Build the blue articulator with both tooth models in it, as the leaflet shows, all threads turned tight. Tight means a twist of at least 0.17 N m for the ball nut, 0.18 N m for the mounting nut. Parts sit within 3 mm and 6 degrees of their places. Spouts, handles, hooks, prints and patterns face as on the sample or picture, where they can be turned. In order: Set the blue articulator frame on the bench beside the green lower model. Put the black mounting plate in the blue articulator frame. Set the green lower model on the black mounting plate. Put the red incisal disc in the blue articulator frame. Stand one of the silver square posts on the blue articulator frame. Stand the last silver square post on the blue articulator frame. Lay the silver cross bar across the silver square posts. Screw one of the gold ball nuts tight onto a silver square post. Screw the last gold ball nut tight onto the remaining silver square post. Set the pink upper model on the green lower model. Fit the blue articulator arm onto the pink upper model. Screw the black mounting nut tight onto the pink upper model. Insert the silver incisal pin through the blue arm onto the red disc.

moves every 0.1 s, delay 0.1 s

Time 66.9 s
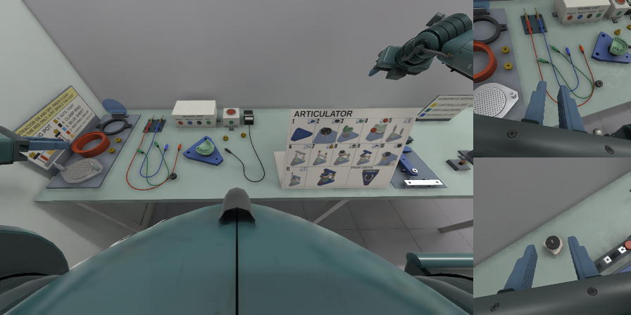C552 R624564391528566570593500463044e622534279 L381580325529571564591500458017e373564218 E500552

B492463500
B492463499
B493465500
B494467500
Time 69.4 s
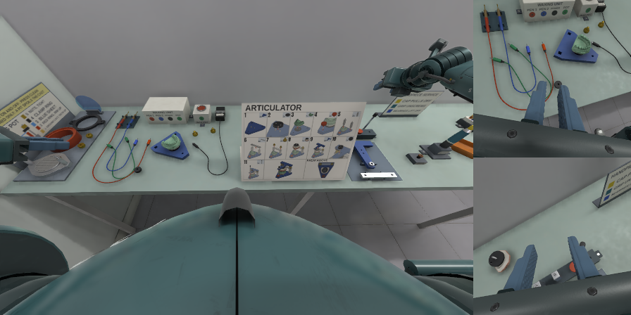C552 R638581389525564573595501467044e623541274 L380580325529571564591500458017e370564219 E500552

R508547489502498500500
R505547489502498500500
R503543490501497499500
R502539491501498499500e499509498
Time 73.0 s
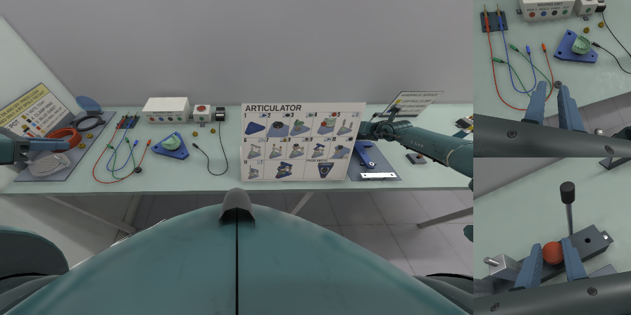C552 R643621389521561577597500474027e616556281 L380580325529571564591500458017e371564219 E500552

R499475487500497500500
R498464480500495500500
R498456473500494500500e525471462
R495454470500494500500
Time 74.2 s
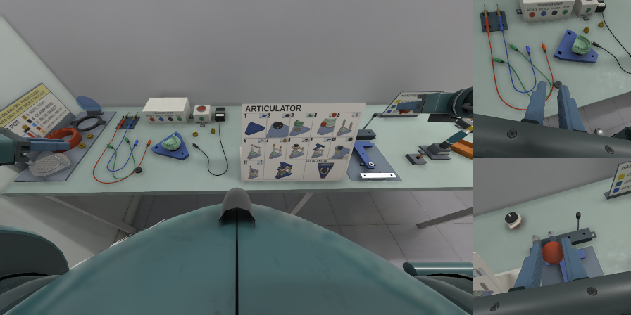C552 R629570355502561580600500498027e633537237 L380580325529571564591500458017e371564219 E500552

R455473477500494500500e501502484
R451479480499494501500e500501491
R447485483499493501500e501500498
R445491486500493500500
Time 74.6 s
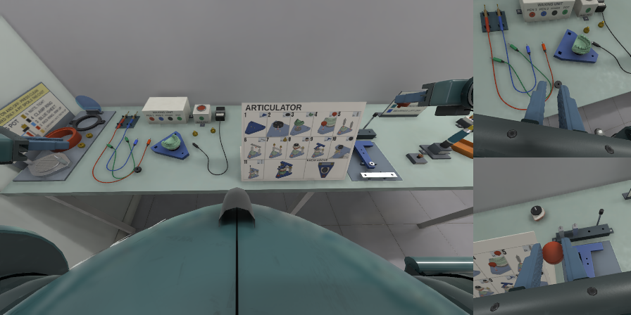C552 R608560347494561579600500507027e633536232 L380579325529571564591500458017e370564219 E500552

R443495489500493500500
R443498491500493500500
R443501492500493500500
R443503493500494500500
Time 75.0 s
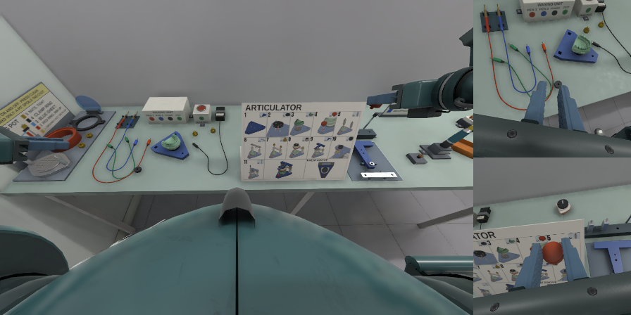C552 R584558343487561578599500517027e633536238 L380579325529571564591500458017e370564219 E500552

R442506495500494500500
R444507497500494500500e493499540
R443509498500493501500e491497544 Le500499499
R444510498500493501500
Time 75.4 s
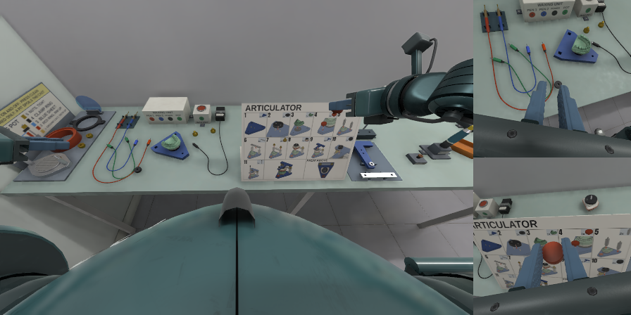C552 R559562341479561577597500526027e631536256 L380580325529571564591501458017e371564219 E500552

R445511499500494500500
R444513499500494500500
R444514500500493500500e472504552
R444516501500493500500e467505550 Le500500500
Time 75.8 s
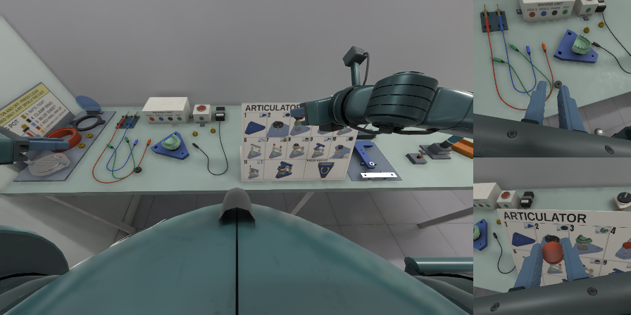C552 R534567341472561574594500535027e621537278 L380580325529571564591501458017e370564219 E500552

R445516503500494500500e463509547
R447518504500494500500e460510542
R446519504500493500500
R446520504500493500500
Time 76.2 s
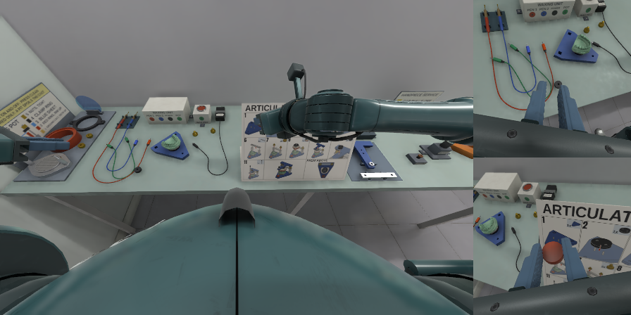C552 R511574343466561572590499544027e604541297 L380579325529571564591500458017e370564219 E500552

R447521505500494501500
R448523506500494501500e456514523
R450524508500494500500
R451525509500493500500
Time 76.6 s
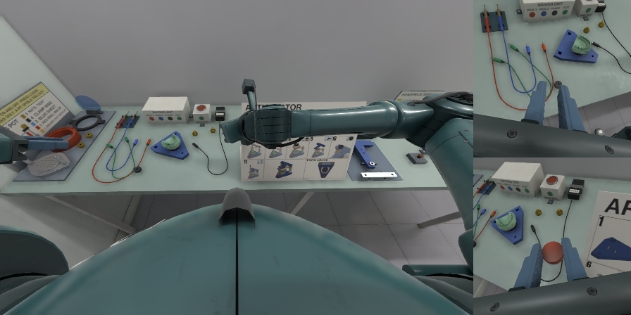C552 R488584346459561568586500551027e585548307 L381579325529571564591501458017e370564219 E500552

R451527509500493500500
R452528510500494500500e459515508
R453530512500494500500e459514505
R454531513500493500500e460515502
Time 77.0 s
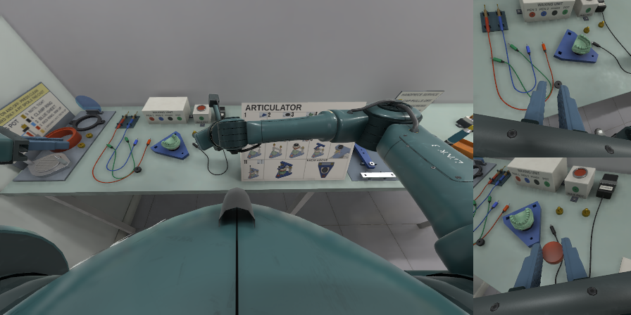C552 R467597350453561564581500559027e567555311 L380580325529571564591501458017e370564219 E500552

R456533514500493501500e461516499
R458534515500494501500
R462533516500494500500
R467532516500494500500
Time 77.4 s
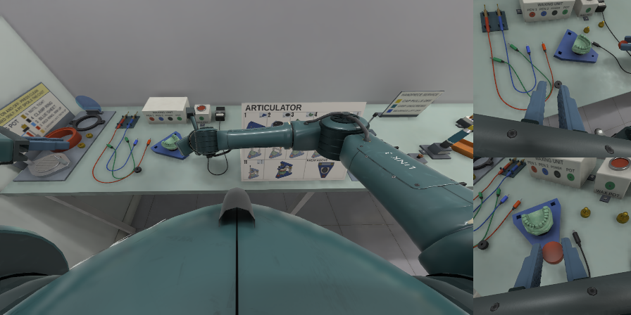C552 R448611356447561559575500567027e549561310 L380580325529571564591500458017e370564219 E500552

R475526513500496500500
R485517509500498500500
R494509505500499500500
hold
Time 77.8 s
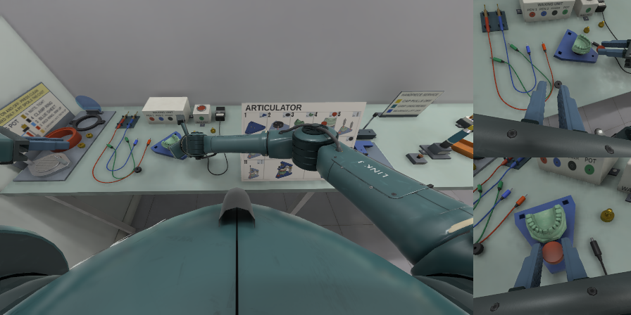C552 R440619360445561557572500570027e539565307 L380580325529571564591500458017e370564219 E500552

hold
hold
R500503501
R499508501
R499512501500500501500
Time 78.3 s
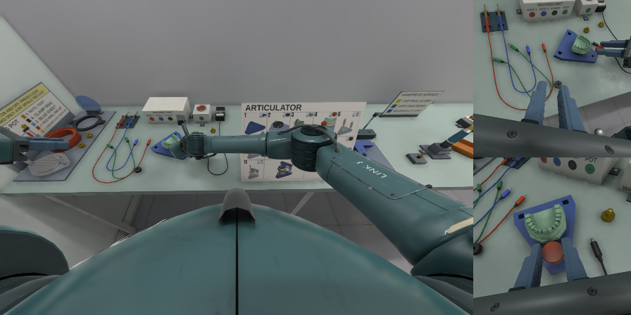C552 R440620360445561557572500570027e539566307 L380580325529571564591500458017e370564219 E500552

R499513501
R499511501
R499509500
R500508501
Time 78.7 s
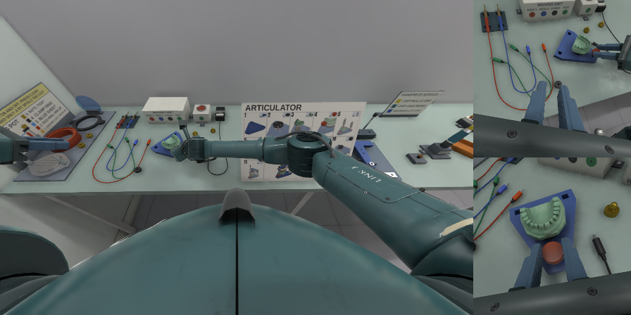C552 R440625361444561557572501570027e537569305 L380580325529571564591500458017e370564219 E500552

R500508501
R500508500499500499500e496499499
R500511500e495499499
R500512500498500498500
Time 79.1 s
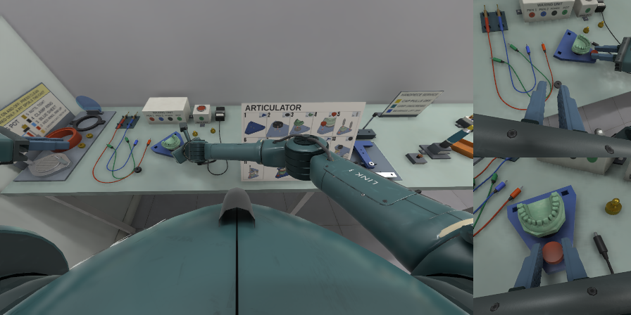C552 R439627361444561556571500570027e536569305 L380579325529571564591501458017e370564219 E500552

R500513500
R500513500
R500513500
hold
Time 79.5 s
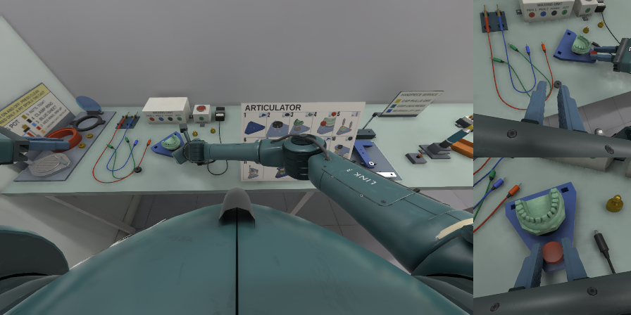C552 R439628361445561556571500570027e535569305 L380579326529571564591501458017e370564219 E500552

hold
hold
R500512500
R500513500498500498500
R500515500
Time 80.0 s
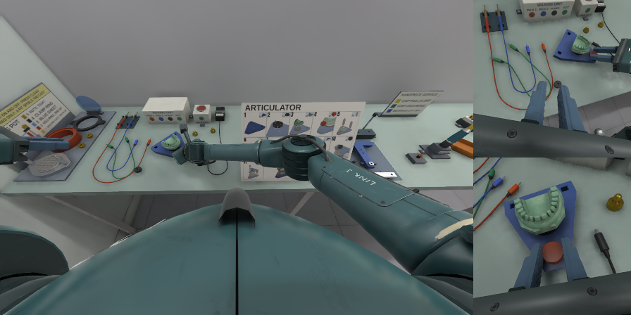C552 R439629361445562556571500570027e535569305 L380579326529571564591501458017e370564219 E500552

R500517500
R500520500497500498500
R500523500
R500524500
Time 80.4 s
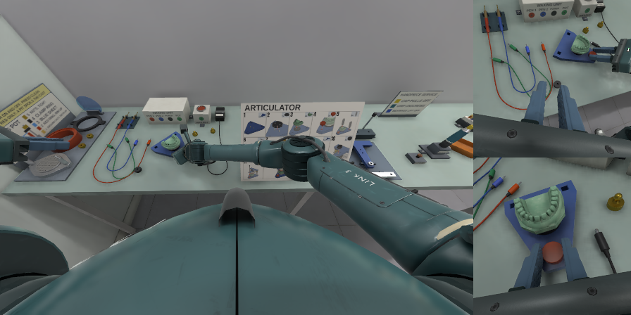C552 R439629362444561556571501570027e534570305 L380579326529571564591501458017e370564220 E500552

R500525500497501496500
R501525500496501496500
hold
R501524500
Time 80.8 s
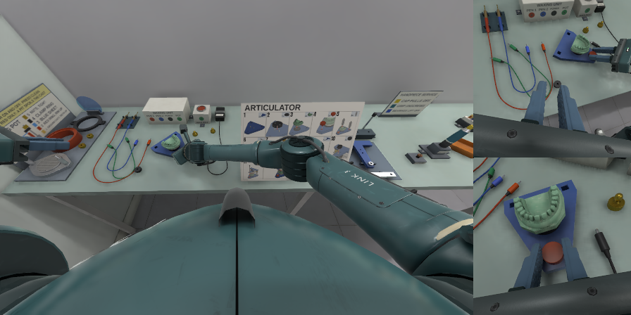C552 R439629362444561556571500570027e534570305 L380579326529571564591501458017e370564220 E500552

hold
R501523500
R501518500497501498500
R501512500498501499500
R501507499499501500500
R501501500500501501500
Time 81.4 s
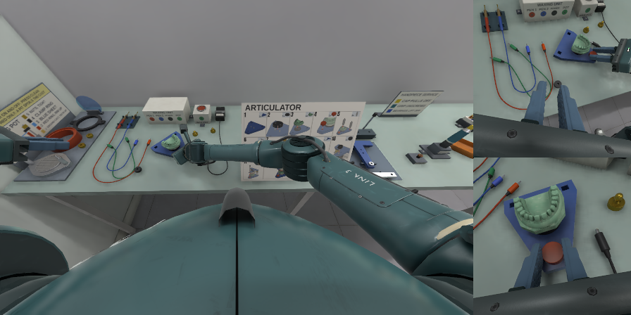C552 R439629361444561556571500570027e535570304 L380579325529571564591501458017e370564219 E500552

R501500500
R501500500500500500513
hold
hold
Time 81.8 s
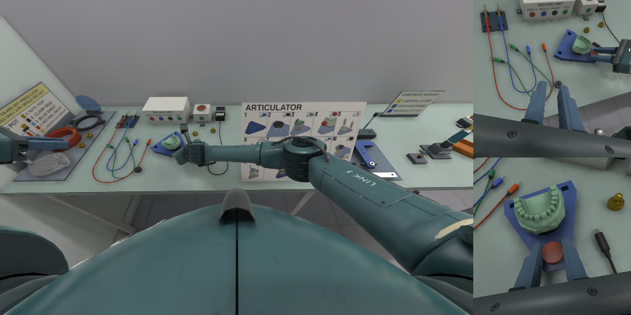C552 R440629361444561557571500570033e536570304 L380579325529571564591500458017e370564219 E500552

hold
hold
hold
R500496500
R501491499
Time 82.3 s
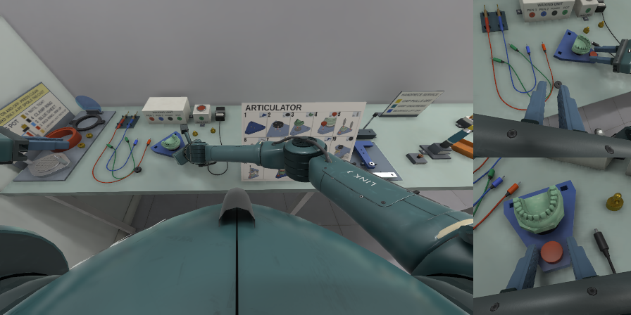C552 R440629361444561557571500570040e536570304 L380579325529571564591500458017e370564219 E500552

R505482497499501500500
R512475493e520486511
R522469489500503499500e529482513
R530467485500504499494
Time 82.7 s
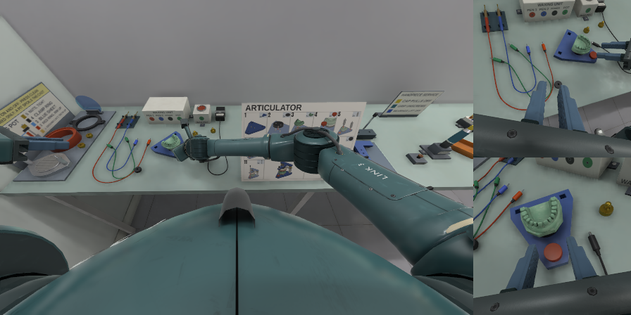C552 R445618358446561557573500568040e545565308 L380580325529571564591500458017e370564219 E500552

R536465484499504499500
R540466484499505499500
R542467485499505499500
R543468486499505499500e541482501
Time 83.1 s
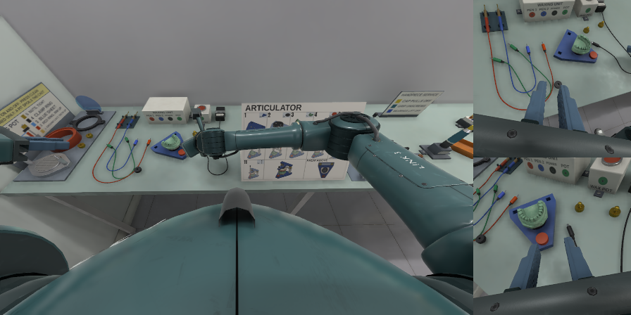C552 R462603351451563560577500563034e563558311 L380580325529571564591500458017e370564219 E500552

R545470487499505500500e542481498
R547471487499505500500e542480495
R549473488499505499500
R549474490499505499500
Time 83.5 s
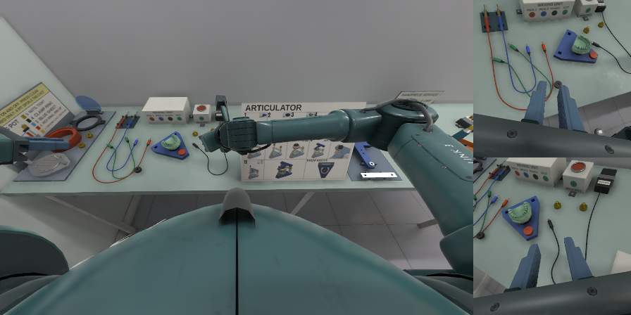C552 R482590345455563563582500558034e581550309 L380580325529571564591500458017e370564219 E500552

R549475491499506499500
R551476492499506499500e542481481
R551478492499505499500e544481476
R552479493499505499500e543483471
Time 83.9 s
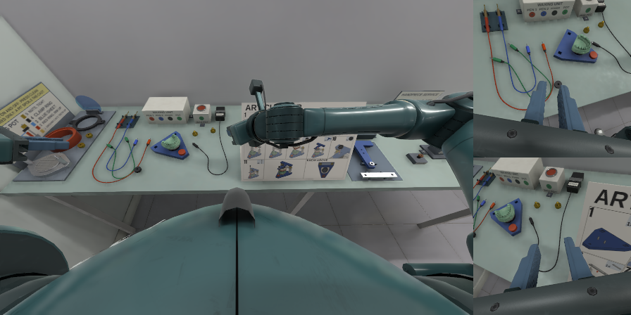C552 R503579341461564566586500551034e600542300 L380579325529571564591500458017e370564219 E500552

R553481494499505499500e544486465
R553482496499505500500e542487460
R553483497499505500500e539489456
R553484497499505499500e535491452 Le500501500
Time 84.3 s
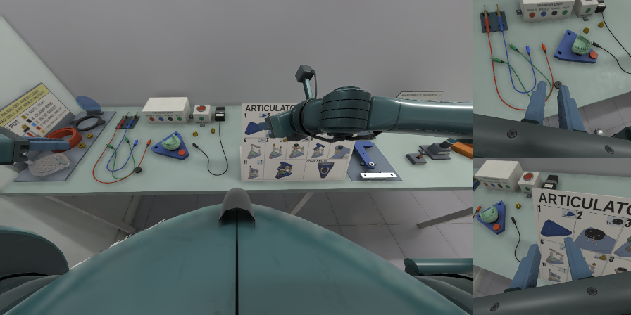C552 R526572338466565568590501544034e618537283 L380580325529571564591500458017e370564219 E500552

R554485497500505499500e530491449
R555486498499505500500
R554488500499505500500
R555489501499505499500
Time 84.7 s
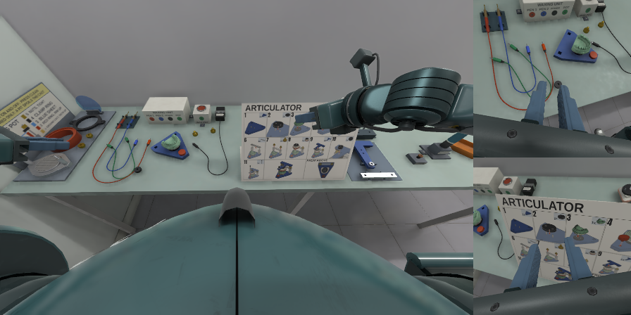C552 R550565337471566569593501538034e629535260 L380580325529571564591500458017e370564219 E500552

R555491502499505499500
R556492503499505500500
R556494504499505500500
R556496506499505499500
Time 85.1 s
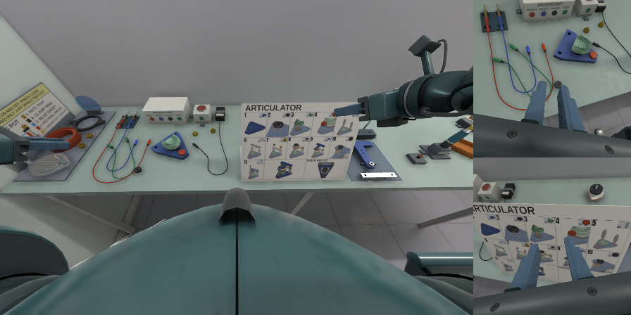C552 R574562338477567570595501531034e633536241 L380580325529571564591500458017e370564219 E500552

R555499508499505499500
R555502510499505500500
R555505513500505500500
R552509516500505499500
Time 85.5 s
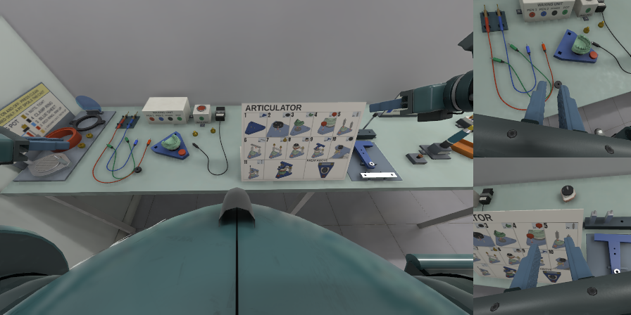C552 R598562342482568571597501524034e633536233 L380580325529571564591500458017e370564219 E500552

R549515520499506499500
R544520524499506500500
R537526528499505500500
R531531532499505499500
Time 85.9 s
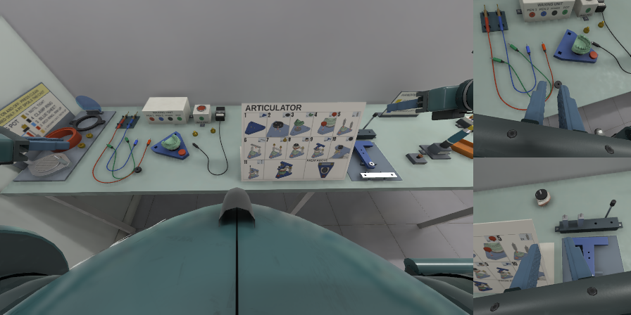C552 R618571352488569571599501516034e633536238 L380580325529571564591500458017e370564219 E500552

R524535535500505499500
R518539537500505500500
R512540538499506500500e493505541
R507541538499506500500e490504542
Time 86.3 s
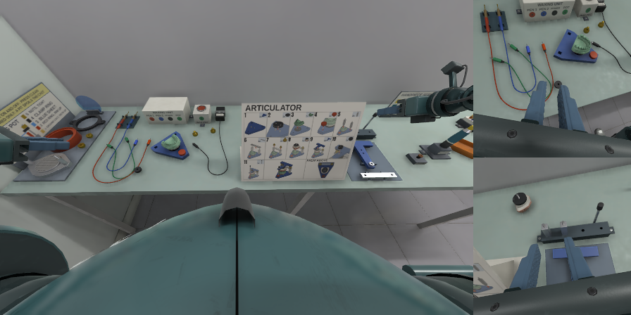C552 R627587367493570571600501508034e631539254 L380580325529571564591501458017e370564219 E500552

R504538537500505499500e487507541
R503536533500504499500e485513539
R501527525500503500500
R499519516500503500500
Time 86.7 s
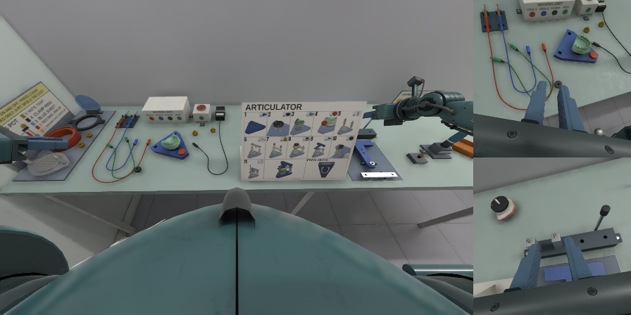C552 R629601381498570571600500502034e625543269 L381579325529571564591501458017e370564219 E500552

R498509508
hold
hold
R500503503
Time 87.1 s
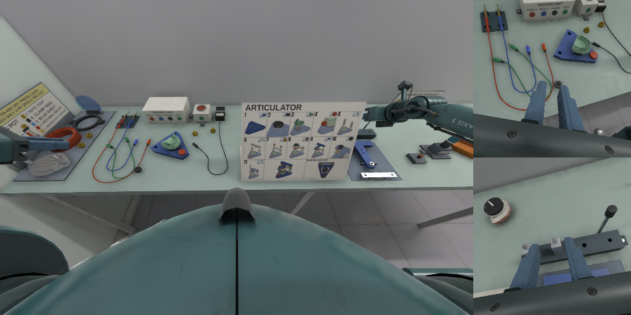C552 R629604383499570571600500501034e624544272 L380579325529571564591500458017e370564219 E500552

R500507506
R500513510
R501517513
R501518513
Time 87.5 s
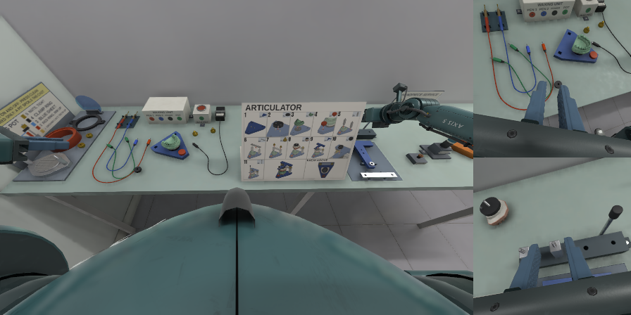C552 R629609387499570571600500501034e621547277 L380579325529571564591500458017e370564219 E500552

R500518509
R500516505
R501513502
R500508501
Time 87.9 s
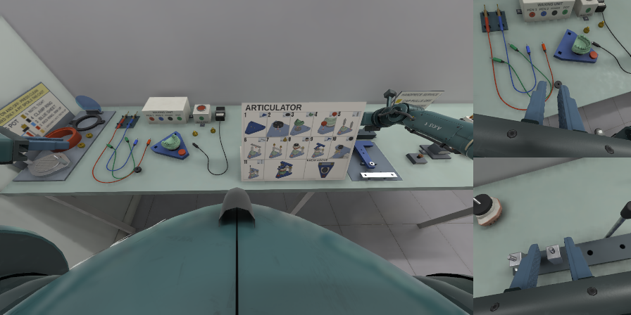C552 R629616390499570571600500501034e617552281 L380579325529571564591500458017e370564219 E500552

R500505500
hold
R500501500
R500500500500500500474
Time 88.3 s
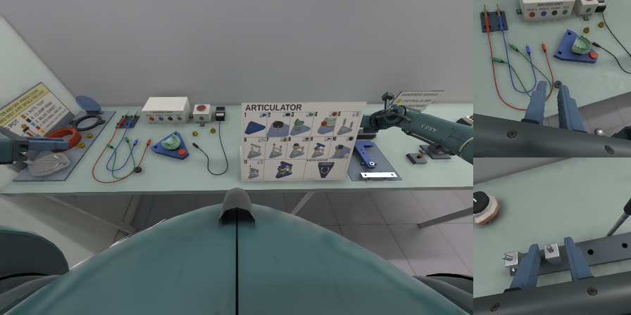C552 R629617390500570571600500501034e617552281 L380579325529571564591500458017e370564219 E500552

hold
R500500500
hold
hold
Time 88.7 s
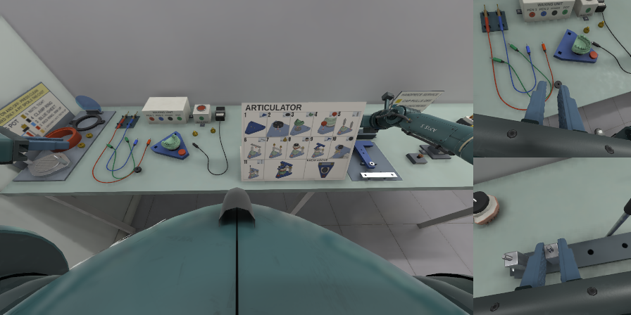C552 R629617390500570571600500501017e617552281 L380579325529571564591500458017e370564219 E500552

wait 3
R500493500
R500485500
R501482502
R503483504500499500500
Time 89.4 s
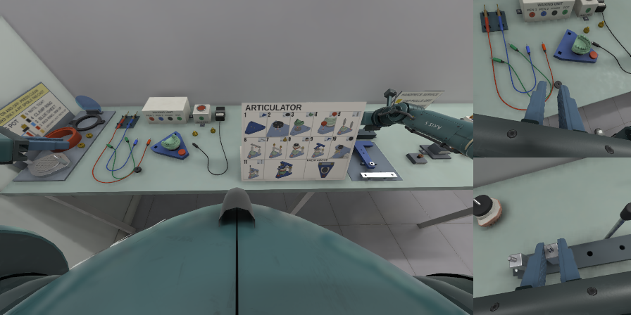C552 R629612390500570571600500501017e618550281 L380579325529571564591500458017e370564219 E500552

R506475509500497500500
R507464514500495500500
R504455517500494500500
R499452518500494500500
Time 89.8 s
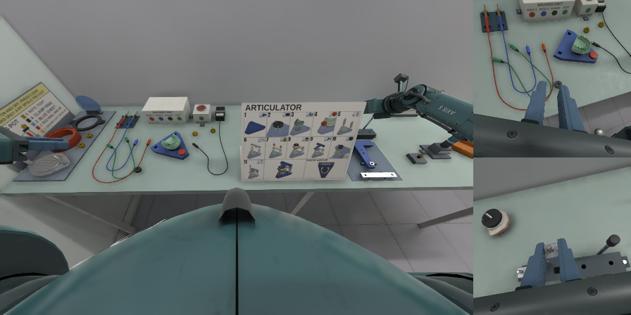C552 R632598395495570571600500507017e615547285 L380579325529571564591500458017e370564219 E500552

R489454516500494500500
R478458513501494500500
R468469508501494500500
R462477504500494500500
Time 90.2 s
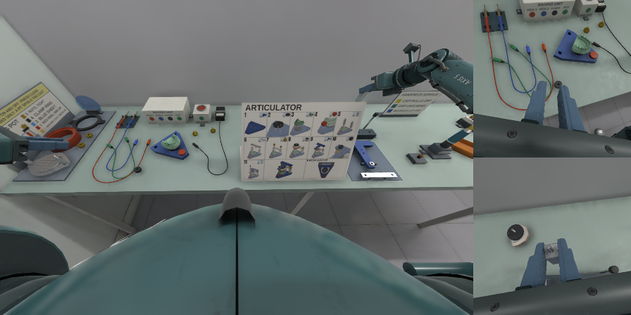C552 R623580401488570571599500516017e613540289 L380579325529571564591500458017e370564219 E500552

R468487500500496500500
R478494499500497500500
R489497499
hold
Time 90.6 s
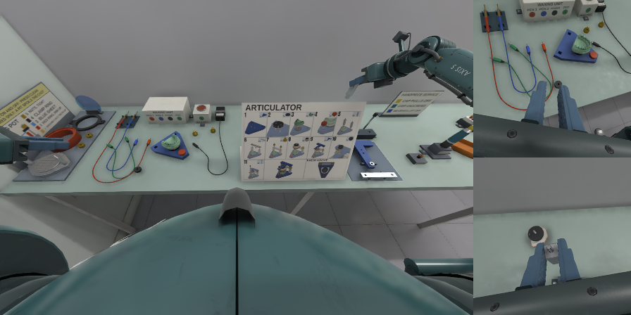C552 R613576401485570570598500521017e614538288 L380579325529571564591500458017e370564219 E500552

hold
hold
B501502500
B502506500
B504512500
